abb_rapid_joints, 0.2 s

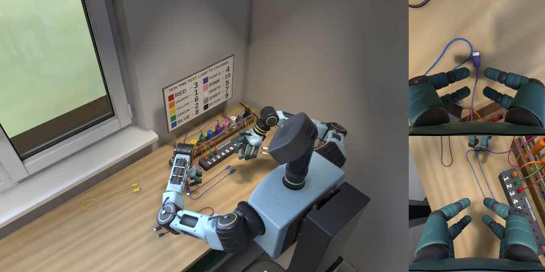R joints 35 59 -31 130 83 -83 74, 409 -145 166, 17 47 -87, 94 -33 0, 21, tips 18 -19 131, 19 19 131, -19 18 131, -19 -19 131. L joints 57 20 -62 80 56 -98 -81, 517 88 39, 1 0 -100, 65 76 0, 19, tips 19 18 109, 19 -18 109, -19 -18 109, -19 18 109. Torso joints 678. Base. Camera -286 624 1294, 56 -44 -70, -64 -77 -2
T_ROB_R: MoveAbsJ [34.6,58.7,-31.0,129.6,82.5,-82.6,74.4], vmax, fine, tool0;
T_ROB_R: g_MoveTo 21.3;
T_ROB_R: Set_thumb [18.4,-18.6,130.8];
T_ROB_R: Set_index [18.6,18.9,130.9];
T_ROB_R: Set_middle [-18.6,18.2,131.0];
T_ROB_R: Set_ring [-18.6,-18.7,130.6];
T_ROB_L: MoveAbsJ [57.0,19.9,-61.8,80.3,56.3,-97.9,-80.7], vmax, fine, tool0;
T_ROB_L: g_MoveTo 19.1;
T_ROB_L: Set_thumb [18.6,17.5,109.1];
T_ROB_L: Set_index [18.6,-17.7,108.7];
T_ROB_L: Set_middle [-18.6,-18.3,108.8];
T_ROB_L: Set_ring [-18.6,17.9,108.9];
Set_torso [677.8];
Set_base [0.0,0.0,0.0];

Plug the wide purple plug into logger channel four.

T_ROB_R: g_MoveTo 21.2;
T_ROB_R: Set_thumb [18.4,-19.4,130.8];
T_ROB_R: Set_index [18.6,19.3,131.0];
T_ROB_R: Set_ring [-18.6,-18.8,130.7];
T_ROB_L: MoveAbsJ [53.7,21.3,-61.7,81.7,53.1,-91.7,-77.5], vmax, fine, tool0;
T_ROB_L: Set_thumb [18.6,17.6,109.2];
T_ROB_L: Set_index [18.6,-17.9,108.8];
T_ROB_L: Set_middle [-18.6,-18.1,108.6];
T_ROB_L: Set_ring [-18.6,17.8,108.6];
Set_base [0.1,0.1,0.0];
